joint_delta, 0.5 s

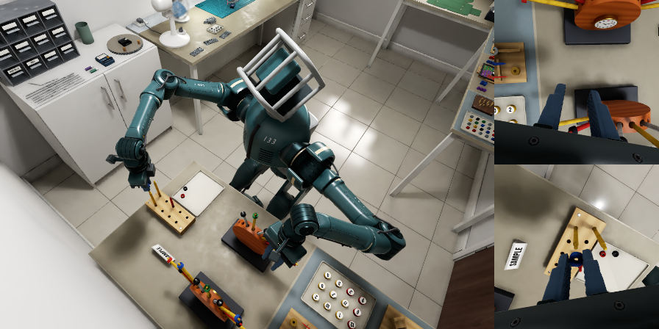R joints 117 18 -111 70 -62 89 -99, 538 -102 194, 0 -1 -100, -57 -82 1, 17. L joints 135 84 -101 121 -81 100 -143, 373 369 242, 34 0 -94, -1 -100 0, 30. Torso joints 273. Base. Camera 610 473 1036, -40 -42 -81, -78 62 7

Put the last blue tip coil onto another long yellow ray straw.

R488505498513491481506494 B500500500
